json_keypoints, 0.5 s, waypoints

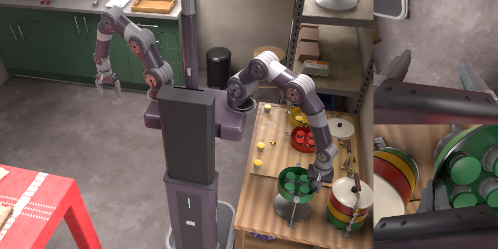R -138 -548 157, 1 0 -100, -1 100 0, 6. L 172 528 267, 0 0 -100, 0 100 0, 94. Base. Camera -1183 -337 1396, 71 23 -67, 27 -96 -5
{"right": {"points": [-139.9, -548.2, 277.3, -138.2, -560.6, 157.2, -138.4, -534.9, 157.3]}, "left": {"points": [171.5, 527.7, 387.1, 171.6, 584.6, 267.1, 171.6, 470.6, 267.1]}, "base": [0.0, 0.0, 0.000]}

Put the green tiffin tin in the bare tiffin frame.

{"right": {"points": [-140.3, -548.3, 267.8, -138.7, -557.0, 147.7, -138.9, -537.0, 147.9]}, "left": {"points": [171.6, 527.9, 387.0, 171.5, 584.7, 267.0, 171.5, 470.7, 267.1]}}
